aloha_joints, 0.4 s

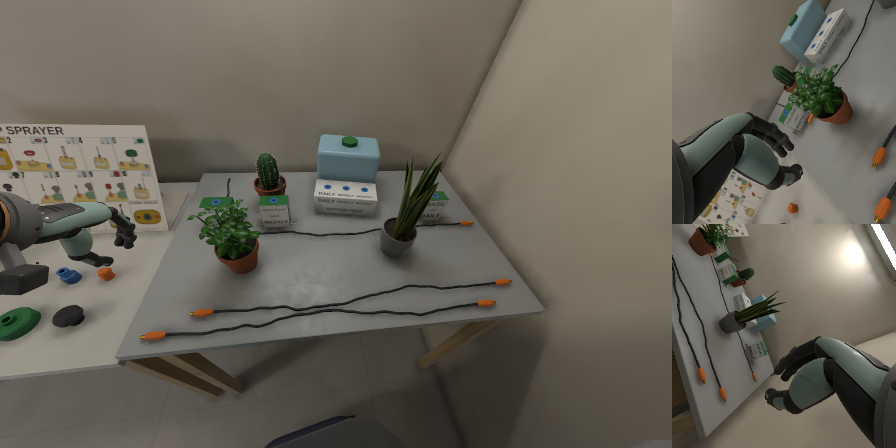R joints -39 32 103 133 144 -97 -5, 167 -505 278, 41 -22 -88, 90 26 36, 20, tips 13 22 103, 19 54 105, 5 55 104. L joints 54 54 -6 131 109 -136 79, 480 224 221, 8 12 -99, -92 40 -3, 19, tips 13 -23 103, 19 -55 105, 5 -55 104. Torso joints 163. Base. Head -16 34. Camera 198 -25 516, 65 -23 -72, -27 -96 6
[0.938, 0.938, -0.109, 2.287, 1.904, -2.374, 1.379, 0.24, 0.013, -0.023, 0.103, 0.019, -0.055, 0.105, 0.005, -0.055, 0.104, -0.678, 0.561, 1.792, 2.329, 2.505, -1.699, -0.093, 0.24, 0.013, 0.022, 0.103, 0.019, 0.054, 0.105, 0.005, 0.055, 0.104, 0.163, 0.000, 0.000, 0.000, -0.283, 0.588]

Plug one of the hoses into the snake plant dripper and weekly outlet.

[0.723, 0.771, 0.010, 2.274, 1.690, -2.335, 1.131, 0.35, 0.012, -0.019, 0.104, 0.020, -0.060, 0.106, 0.005, -0.060, 0.106, -0.430, 0.303, 1.618, 2.363, 2.325, -1.807, -0.328, 0.34, 0.012, 0.019, 0.104, 0.020, 0.059, 0.106, 0.005, 0.060, 0.105, 0.163, 0.000, 0.000, 0.000, -0.282, 0.587]
